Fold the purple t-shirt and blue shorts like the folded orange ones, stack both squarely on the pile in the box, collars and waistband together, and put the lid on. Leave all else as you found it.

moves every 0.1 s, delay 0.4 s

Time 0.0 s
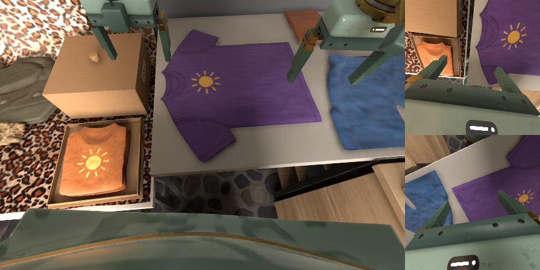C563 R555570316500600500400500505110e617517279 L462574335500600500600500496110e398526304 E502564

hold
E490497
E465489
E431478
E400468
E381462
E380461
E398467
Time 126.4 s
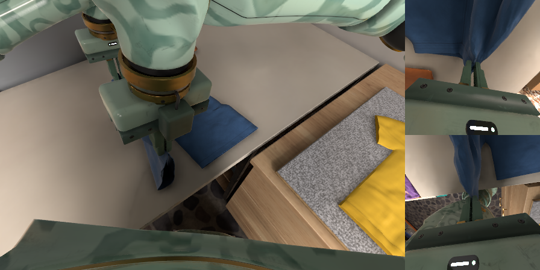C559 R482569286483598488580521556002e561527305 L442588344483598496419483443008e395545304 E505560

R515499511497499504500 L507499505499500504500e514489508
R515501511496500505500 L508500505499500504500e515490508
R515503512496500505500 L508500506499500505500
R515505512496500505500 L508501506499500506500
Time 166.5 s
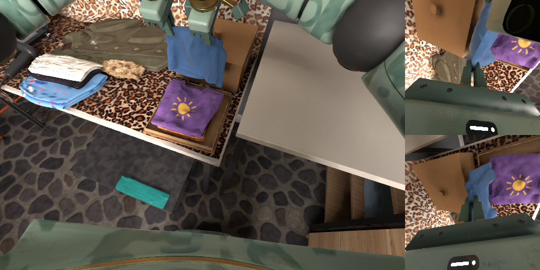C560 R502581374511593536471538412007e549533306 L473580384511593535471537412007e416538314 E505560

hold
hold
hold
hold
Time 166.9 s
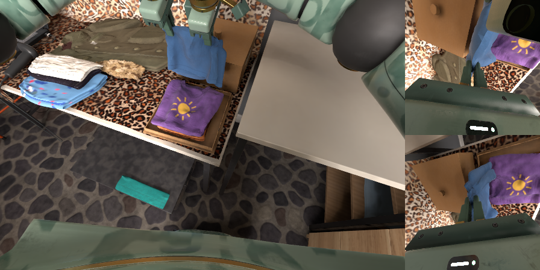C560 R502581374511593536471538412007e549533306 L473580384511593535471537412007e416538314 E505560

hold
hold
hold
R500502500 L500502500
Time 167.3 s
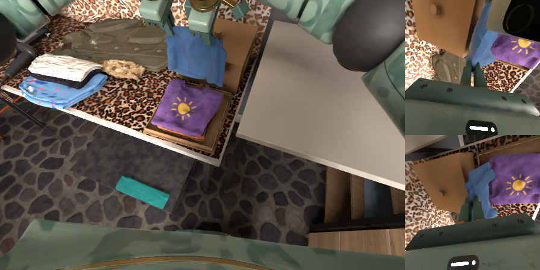C560 R502581374511593536471538412007e549533306 L473580384511593535471537412007e416538314 E505560

R500505500 L500506501501500500500
R501507500 L500508501
R501507501 L500507500
R501507500 L500507500501500500500
R500508500501500499500 L500508500
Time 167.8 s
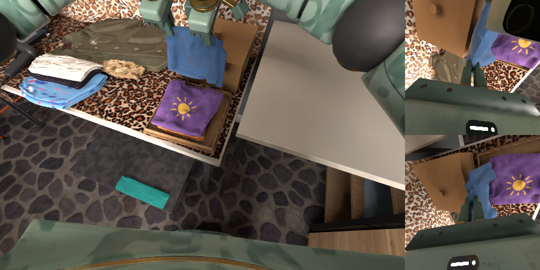C559 R502582374511593536471538412007e549534306 L473581384511593535471537412007e417538314 E505560

R500509500 L500509500501500499500
R501509500501501500500 L500509500
R501509499501501500500 L500509500
R501509499 L500510499501501500500
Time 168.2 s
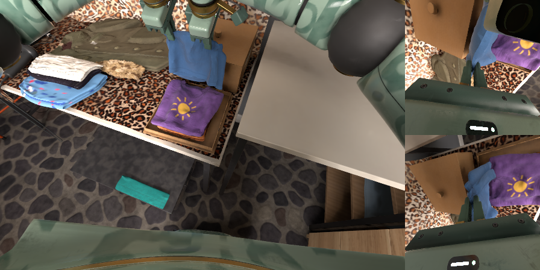C559 R503585375511593536471538412007e549536306 L473584384512592536471538412007e416541314 E505560

R500510499501500500500e501501500 L500511499
R499511498e502500500 L500511499502500500500
R500511497501500499500 L499511498
R500511497 L499511496
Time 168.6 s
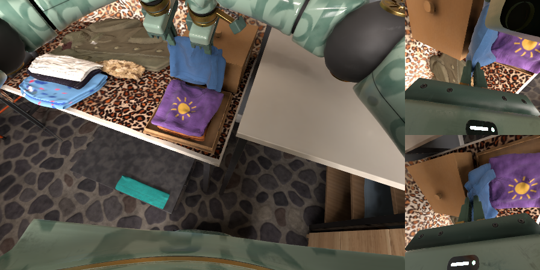C560 R503590375512592537471539413007e549539306 L473589385513592537472539412007e416543314 E505560

R499510497501500500500 L498510496501500500500
R499509495 L498509496
R499509493501500500500 L498509494
R498509492 L498509491501500500500
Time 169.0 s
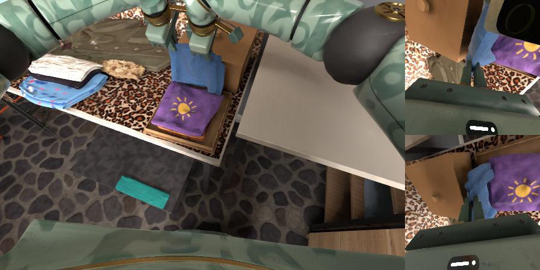C560 R502595374513592538472540413007e550540306 L473594384513592538471540413007e415546313 E505560

R497509490501501500500 L497509490
R496508488 L496508489
R497508488501500499500 L496508489501500500500
R497508489 L496508489
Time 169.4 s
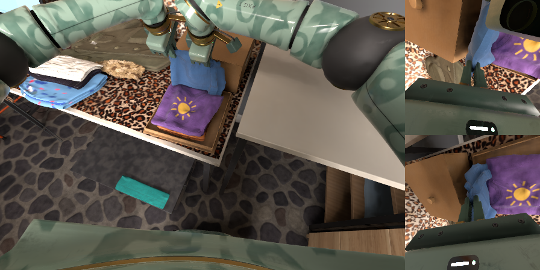C560 R502599372512591539472541413007e551542306 L472599382513591539472541413007e412549312 E505560

R497507489 L496508489
R497507488 L496508489
R497508488 L496508488
R496508488501500500500 L496508488501500500500
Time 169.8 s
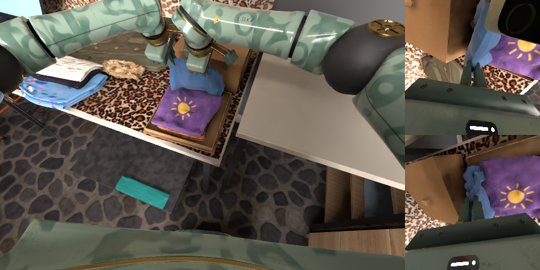C559 R500603368513591540472542414007e553544306 L471602377513591540472542414007e408551310 E505560

R496507488 L495507489
R497506488 L496507488
R497506488 L496507488
R497507487500501499500 L496507488501501500500
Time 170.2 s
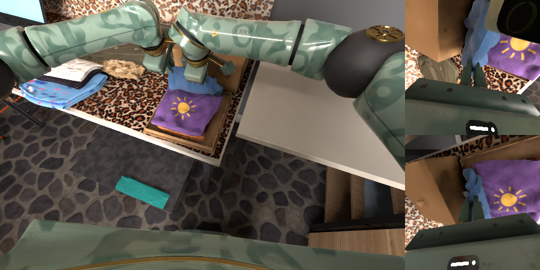C559 R499607363513590541472543414007e554546306 L469606373513591540472542414007e404553308 E505560

R497507487 L496507488
R496506488501500500500 L495507488
R496506488 L496506488500500500500
R497506488 L496506489
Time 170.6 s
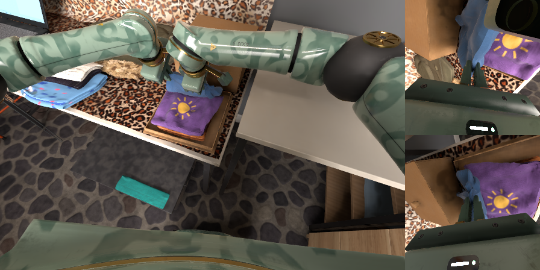C559 R497610358513590541472543414007e554548305 L468609368513590541472543414007e400555306 E505560

R497506488 L496507489
R497506488 L496507489
R496506488 L496506489
R497505489 L496505489
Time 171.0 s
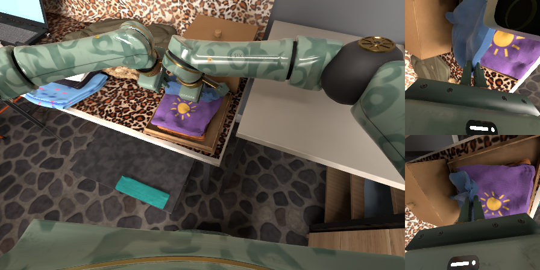C559 R495613353513590542472544415007e554549305 L466612363514590542472544415007e397556303 E505560

R497505489 L496505489
R497505489 L496505489
R497505489 L496505489
R497505489 L496505490
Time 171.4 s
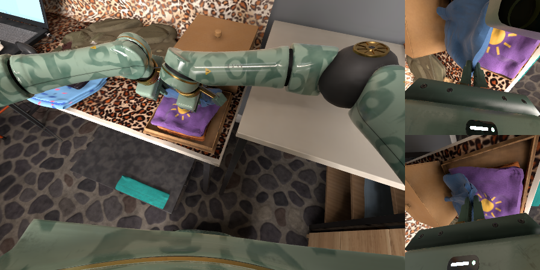C559 R494616348513590542472544415007e554551305 L464615358514590542472544415007e394557301 E505560

R497505489 L497505490
R498505490 L497505490
R498504490 L497505491
R497504490499500500500 L497504491
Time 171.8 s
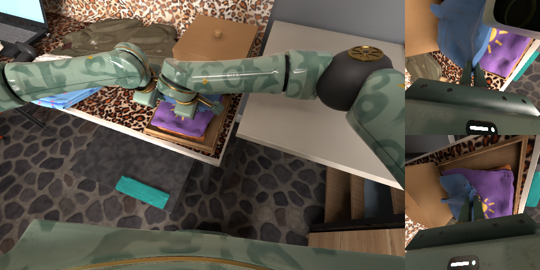C559 R492618344513590542472544415007e553552305 L463618353514590542472544415007e391559299 E505560

R497504491 L496504491
R498503491 L496504492499500501500
R498503492499501500500 L497504492
R498503492 L498503492
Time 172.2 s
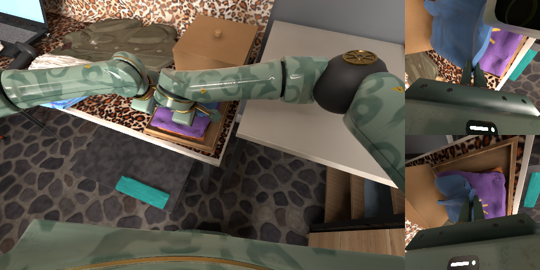C559 R491621340513590542472544415007e552554304 L462620349514590542472544415007e389560297 E505560

R498503492 L497503493
R498503493 L497502494
L498501496
R500500498
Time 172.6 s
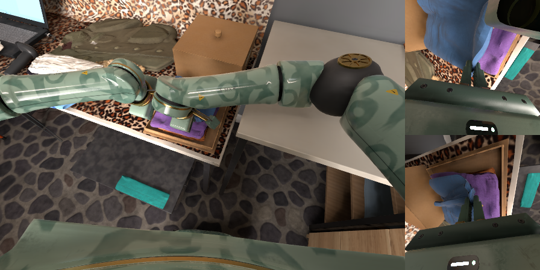C559 R490622336513590541471543414007e551555304 L460622346513590541471543414007e388560296 E505560

hold
hold
L500500500500500500500
hold
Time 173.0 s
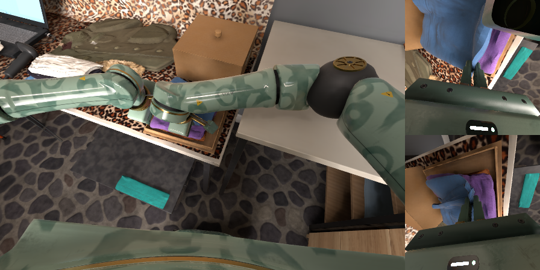C559 R489623334513590541471543414007e551555304 L460623344513590541472543414007e387561295 E505560

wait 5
R501500499
R501501499 L500501499
R501503498499500500500 L500503499
R500505498 L500504499499500501500
R500506498 L500505499e502499502
R500505499 L500505499e501499502
R500505499499500500500 L499505499
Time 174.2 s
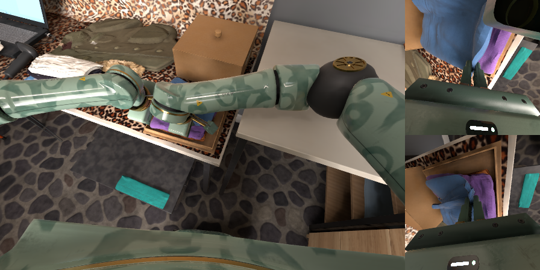C559 R489624334513591540471543414007e551556304 L460623344514590541472543414007e387561294 E505560

R500505499 L499505499499500500500
R500504499499500500500 L500504499
R501504499 L500503499499500501500
R501502500 L500502501
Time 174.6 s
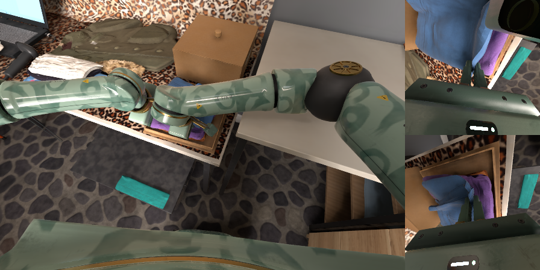C559 R489626334513591540472542414007e551557303 L460625343513591540472542414007e388561295 E505560

R502501502 L501501502
R502501504 L501501504
R502501505 L501500505
R502500505 L502500505
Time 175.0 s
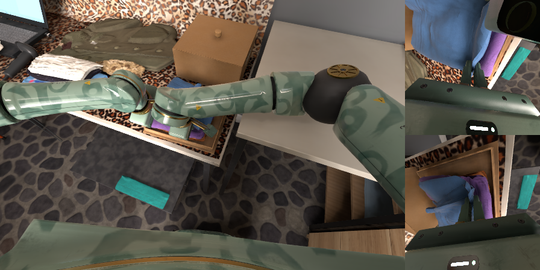C559 R489628333513591539472541413007e551559303 L460627343513592538471540413007e388561295 E505560

R503500505 L502500505
R503500506 L502500506
R502500505 L501500506
R501499503
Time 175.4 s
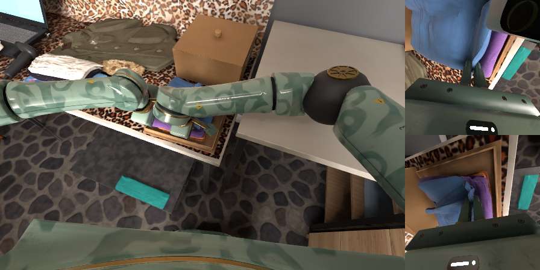C559 R489629335513591539472541413007e551559303 L460627345513592538471540413007e390562296 E505560

R501499501500500501500 L500499501
hold
R501500500500500500500
hold
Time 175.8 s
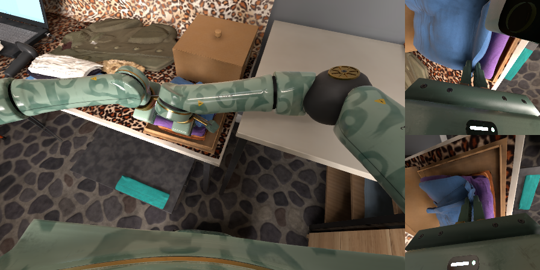C559 R490629337513591538472541413007e551559303 L461628347513592538471540413007e391562297 E505560

R500500500
hold
hold
hold
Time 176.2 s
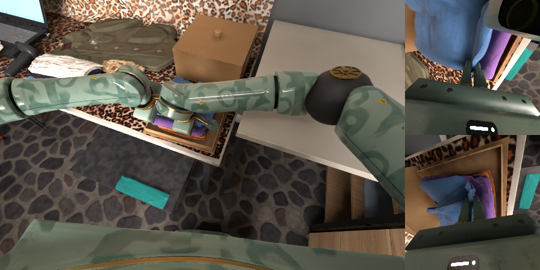C559 R490628338512592538472540413007e552559303 L461627347513592538471540413007e391562297 E505560

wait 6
R500498499 L500498500
R500495499 L500496499
R500493498 L499493498
R500493498 L499493498
R499493498 L499493499501500499500
R499494499500501499500 L500494499
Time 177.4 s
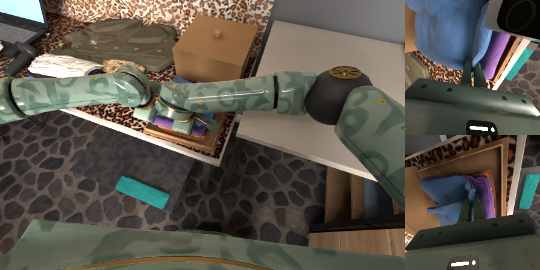C559 R490628337512592538472540413007e552558303 L461627347512592538471540413007e391561297 E505560

L500496499
hold
hold
R500499499
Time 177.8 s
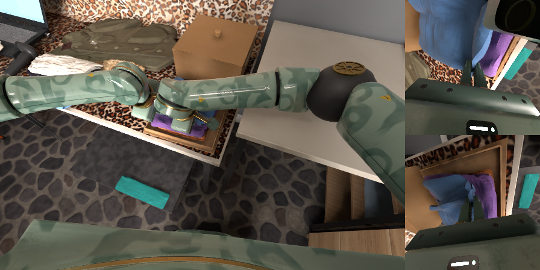C559 R490625337513591538472540413007e551557304 L461624347513591539472541413007e389560297 E505560

hold
R500499499500500500524 L500500499500500501523
hold
hold
hold
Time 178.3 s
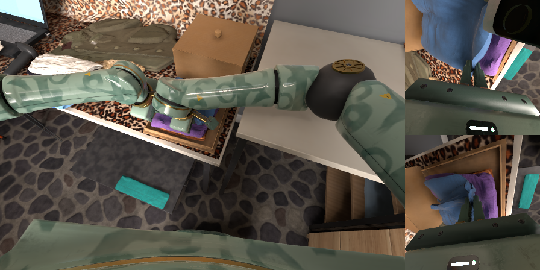C559 R490625337513591538471541413007e551556304 L461624346513591539472541413007e389560297 E505560

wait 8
R499493496499500501500 L499495497499500500500
R498486493497500501500 L498490494498500500500
R498482491496500502500 L498486493497500501500
R498482491496499502500 L497486493496500501500
